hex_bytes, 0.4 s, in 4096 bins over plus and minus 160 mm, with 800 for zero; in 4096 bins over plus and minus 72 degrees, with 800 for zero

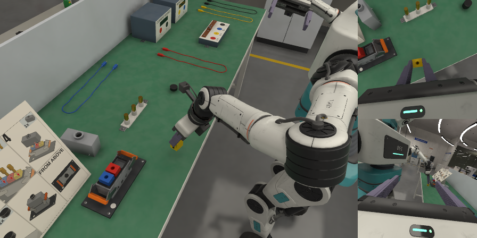R 439 445 985, -39 7 -92, -91 -14 38, 128. L 25 671 565, -31 92 26, 65 0 76, 33. Base. Camera 753, 3 71 70, 100 -4 0

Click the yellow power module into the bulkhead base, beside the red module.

8008008008008008000009496137419057FD59DD48800800800
